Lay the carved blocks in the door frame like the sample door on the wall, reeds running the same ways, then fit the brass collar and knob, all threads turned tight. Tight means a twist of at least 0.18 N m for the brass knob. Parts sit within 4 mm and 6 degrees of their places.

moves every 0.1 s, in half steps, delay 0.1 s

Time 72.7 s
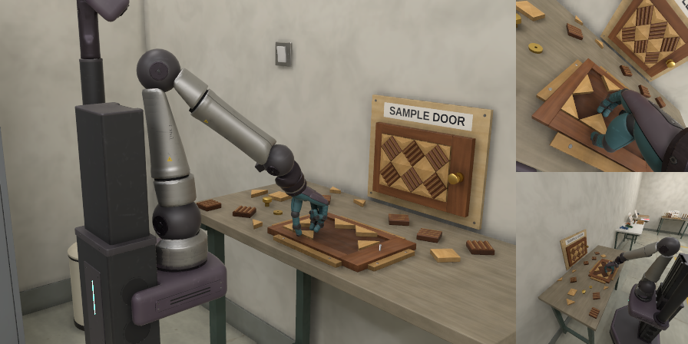C515 R531636612500600500578500562039t515520624i524574625m506573625r490541566l478539560e443530585

R500460500e462514564
Re476514563
R500490498e488514561
Re494514565
Re497518571
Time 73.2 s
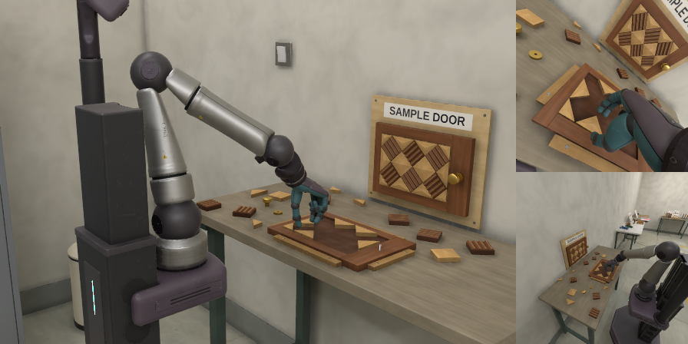C515 R531630612500600500578500562039t515520624i524574625m506573625r490540566l478539560e437532596

Re499522576
Re500528584
Re503534590
Re507542596
Re509548598
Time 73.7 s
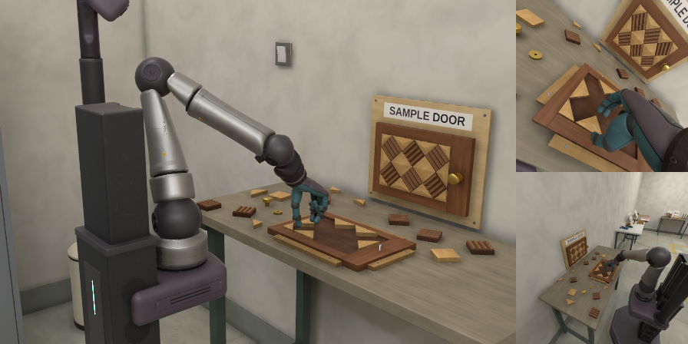C515 R531630612500600500579500562039t515520624i524574625m506573625r490540566l478539560e436537612

Re514556601
Re518562601
Re524568600
R501496506500502500500t500501500i500499500e519570591
R504488520500506500500t500506500i500497500m500497500r500500499l501500499e499562570
